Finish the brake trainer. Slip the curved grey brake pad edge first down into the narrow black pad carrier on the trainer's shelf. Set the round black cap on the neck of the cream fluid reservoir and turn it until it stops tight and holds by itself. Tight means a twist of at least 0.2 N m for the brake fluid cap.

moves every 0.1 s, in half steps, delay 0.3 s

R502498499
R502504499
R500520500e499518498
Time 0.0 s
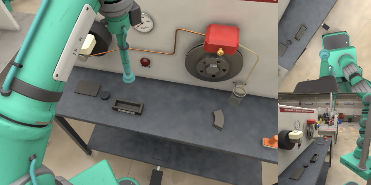C557 R487606331500600500551500414040e447583262

R500534497e500536500
R502540499e500544500
R502534499e501540502
R500522500e501528502
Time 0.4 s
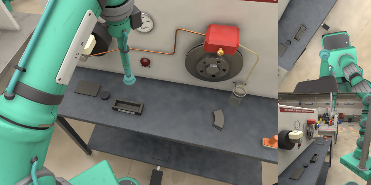C557 R487609331500600500551500414040e447584262

hold
hold
R500498497
hold
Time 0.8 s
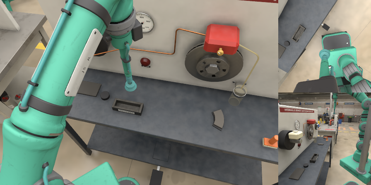C557 R487616332500600500551500414040e447593262

hold
R514512504
R532528510
R549544518500498500500
R563556523500496500500
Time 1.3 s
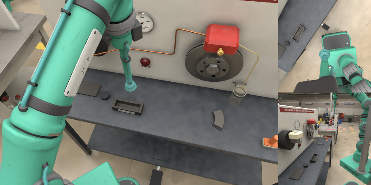C557 R487616331500600500551500414040e447592262

R572564526500492500500
R572566526502490499500
R572566526502488499500
R572566526500484497500
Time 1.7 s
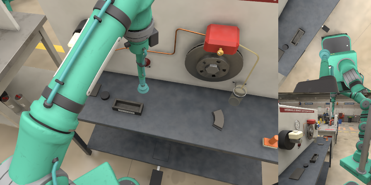C557 R497625335500600500553500415040e450593265

R573566528500482497500
R573566528502482499500
R573566525503482497500
R573566525503482497500
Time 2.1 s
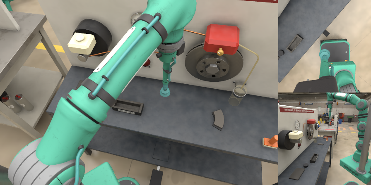C557 R514641342499600499561500421040e456594272

R572564526500482497500
R572566526500480497500
R572566526502480499500
R572564526502482499500
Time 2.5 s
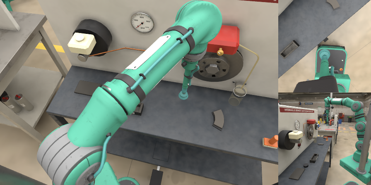C557 R530656348499600500572501430040e465597279

R572566526502482499500
R572566526502482496500
R572566526502482496500
R572566526502482499500
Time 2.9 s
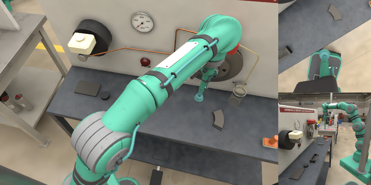C557 R546671354499600500581500442040e477603289

R572568526502482499500
R570568525503482497500
R563572523503484497500
R558578519500488497500
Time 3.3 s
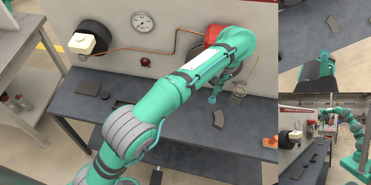C557 R562687361499600500589500454040e490613298

R548584517500490497500
R538588515503492497500
R526590509503496497500
R517586504500498497500
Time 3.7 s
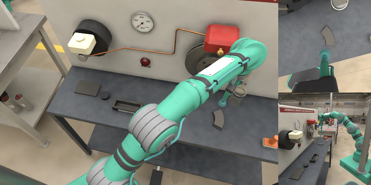C557 R577704366499600500594500465040e503626305

R507566502
R503542500
R499518498
hold
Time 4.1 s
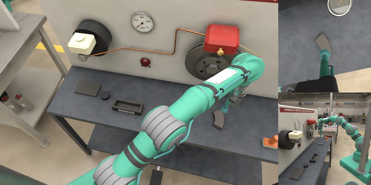C557 R583724369500600500595500469040e509636309

hold
hold
hold
R499498498
